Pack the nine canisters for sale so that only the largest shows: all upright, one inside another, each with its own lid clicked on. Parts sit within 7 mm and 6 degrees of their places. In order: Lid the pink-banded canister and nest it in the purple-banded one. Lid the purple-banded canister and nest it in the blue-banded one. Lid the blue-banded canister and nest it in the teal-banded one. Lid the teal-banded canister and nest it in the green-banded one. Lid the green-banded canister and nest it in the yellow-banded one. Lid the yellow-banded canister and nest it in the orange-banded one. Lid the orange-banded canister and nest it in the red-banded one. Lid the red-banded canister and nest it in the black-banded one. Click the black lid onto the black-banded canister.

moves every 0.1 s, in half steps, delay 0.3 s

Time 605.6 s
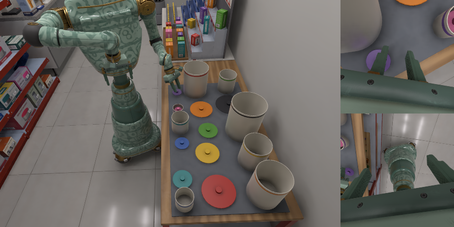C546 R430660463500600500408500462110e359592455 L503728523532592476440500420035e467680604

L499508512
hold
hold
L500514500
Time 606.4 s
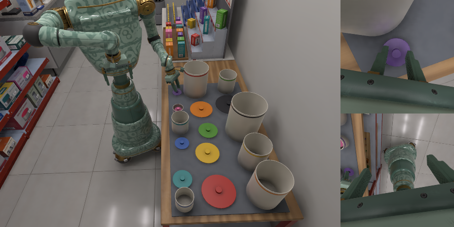C546 R430660463500600500408500462110e359592455 L503736533529594484449501414035e463678610

L500506500
hold
hold
L500500502500498500466
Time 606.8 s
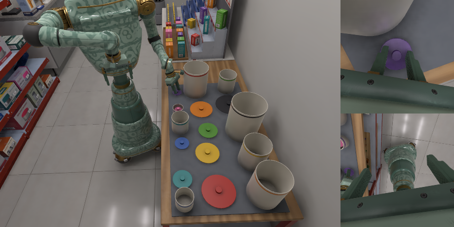C546 R430660463500600499408500462110e359592455 L503741533529594484449501414035e464678609

hold
hold
hold
hold
hold
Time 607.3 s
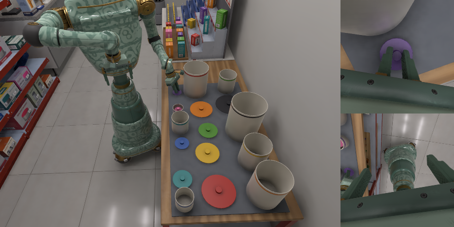C546 R430660463500600500408500462110e359592455 L503741533530594484450501413019e464678609

L499466494500502500500
L500434482
L499418459500506500500e501516461
L501422434502510500500e507524434
L502434410502512500500
L503452398500514500500
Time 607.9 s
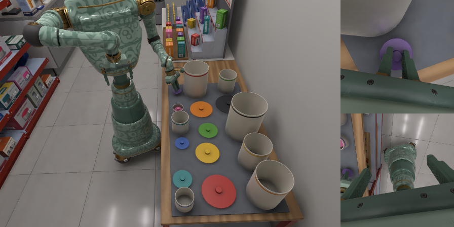C546 R430660463500600499408500462110e359592455 L503734532529594483449501414019e463679608

L501470389500516500500
L502484387498516500500
L502500385498516500500e536498406
L501512389498516501500e540492415
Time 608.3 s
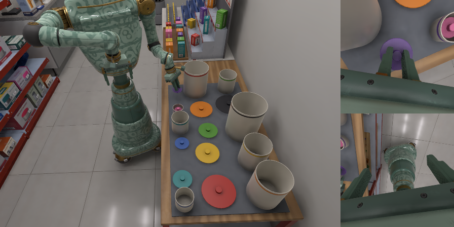C546 R430660463500600499408500462110e359592455 L503721515528594482442501418019e464684591

L501518406500514502500e535488430
L501518426498512500500
L501512461
hold
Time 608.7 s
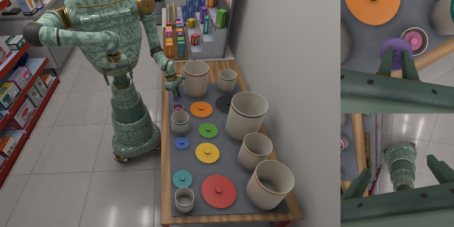C546 R430660463500600499408500462110e359592455 L503721491525594479433501426019e470684570

L500500502
hold
L500502500
L500510502
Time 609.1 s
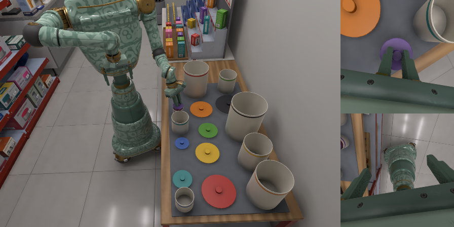C546 R430660463500600499408500462110e359592455 L503724481524594477429500429019e474682563

L500518502502500500500
L497520503
L498514501
L498514501
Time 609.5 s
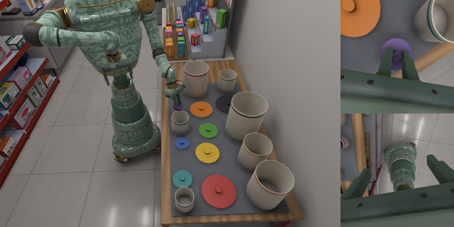C546 R430660463500600500408500462110e359592455 L503724481524594476429500429019e474682563

L500516500
L500518502
L500524502
L502524500
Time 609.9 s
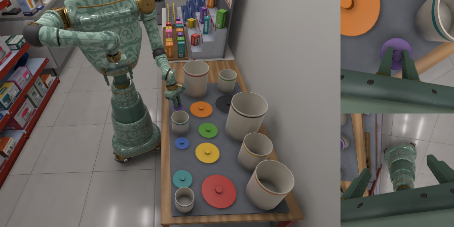C546 R430660463500600500408500462110e359592455 L503728481524594477429501429019e474682564

hold
L501514502
L501502502
L501492502
L500482502
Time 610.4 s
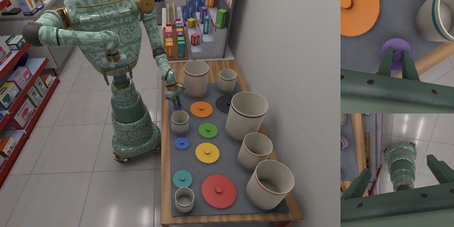C546 R429660464500600499408500462110e359592455 L503728481524594476429500429019e475682564

L498476500
L498480500
hold
L502496500
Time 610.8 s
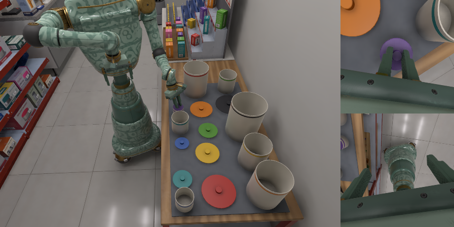C546 R430660463500600500408500462110e359592455 L503727481523595477429501429019e474682563

hold
hold
hold
hold
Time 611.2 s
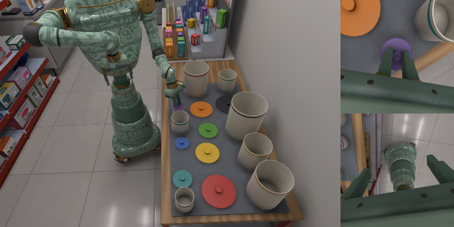C546 R430660463500600500408500462110e359592455 L503724481523595477429500429019e473682563

L514480495
L532460487500498500500
L553448477500496500500
L568446473500494500500e538478453
L577448469498494500500
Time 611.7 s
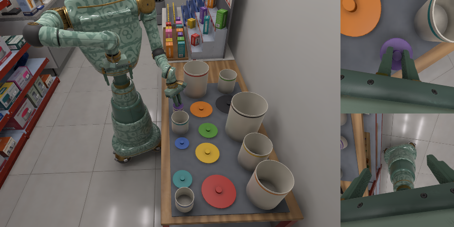C546 R430660463500600500408500462110e359592455 L504723481523594477429501429019e474682562

L580450467498494500500
L580452467498494500500
L577456469500494500500
L566462474500494500500
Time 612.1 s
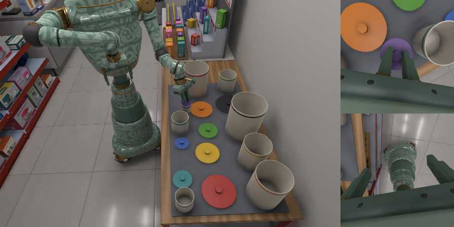C546 R430660463500600500408500462110e359592455 L517713475524595478432500427019e480678553

L548470480
L525484489499498498500
hold
hold
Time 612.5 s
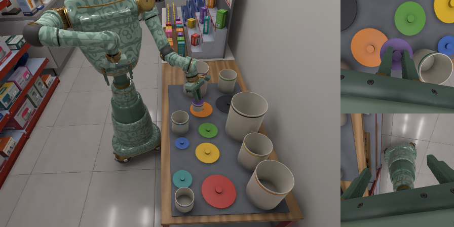C546 R430660463500600499408500462110e359592455 L533704468524595479435500424019e489670542

hold
hold
hold
B501499500
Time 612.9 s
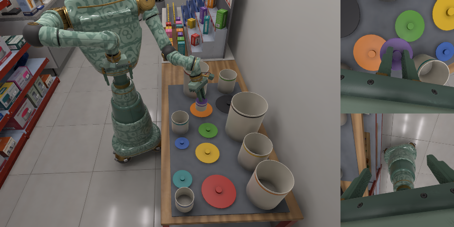C546 R430660463500600500408500462110e359592455 L536702467525594479435500424019e491668541

B502498500
B504497500
B506495500
B509493500
B510492500
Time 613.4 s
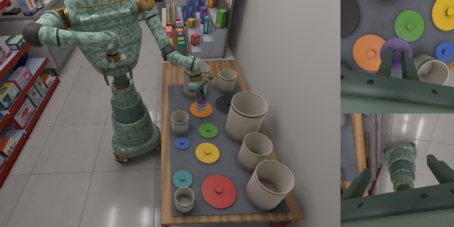C546 R430660463500600499408500462110e358592455 L536702466525594479435500424019e491668540

B512491500
B513489501
B515488501
B517487500
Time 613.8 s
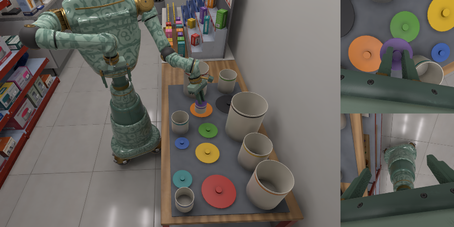C546 R428660458500600500408500462110e357592451 L534702461525594479435500424019e490668536

L500498500 B519485500
B520484501
B521483501
B522482500
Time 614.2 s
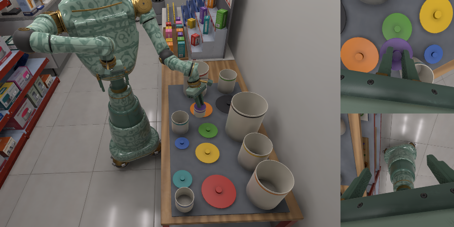C546 R426660450500600499408500462110e355592443 L532702454525594479436500424019e488668529

B523481500
B525479501
B526479501
B527478500
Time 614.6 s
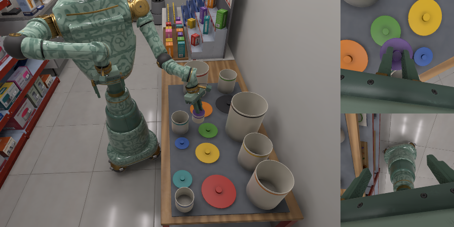C546 R423660439500600499408500462110e352592432 L529702443525594479436500423019e485668518

B528478500
B528477501
B529477501
B529477501
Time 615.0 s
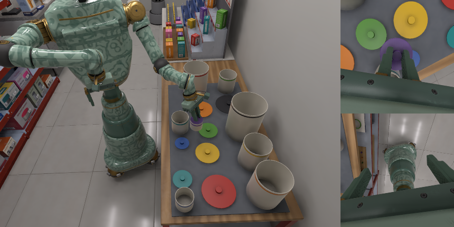C546 R419660425500600500408500461110e348592419 L525702429526594479436500423019e481668505

B530476500
B530475500
B530475501
B530476501
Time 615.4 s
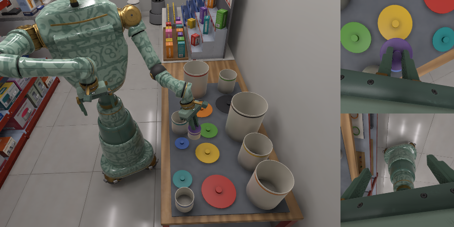C546 R415660410500600500408500461110e345592404 L521702415526594479436500423019e477668490

B530476501
B530476500
B529476500
B528477501
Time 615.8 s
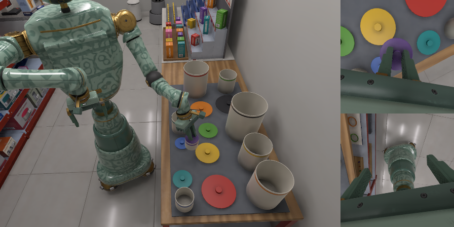C546 R410660395500600500408500461110e340592388 L517702399526594479436500423019e472668475

B528477501
B528478501
B527479500
B526479500
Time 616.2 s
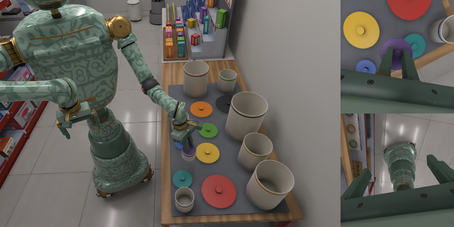C546 R406660380500600500408500461110e336592373 L513702384526594479436500423019e468668460

B524480501
B523481501
B522482500
B521483500
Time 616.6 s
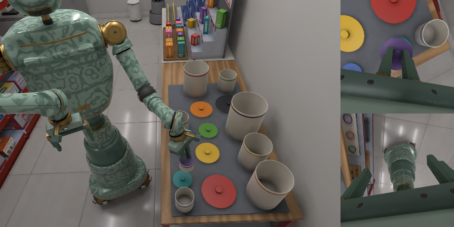C546 R403660366500600500408500461110e332592359 L509702371526594479436500423019e464668446

B520484501
B518486501
B517487500
B515488500
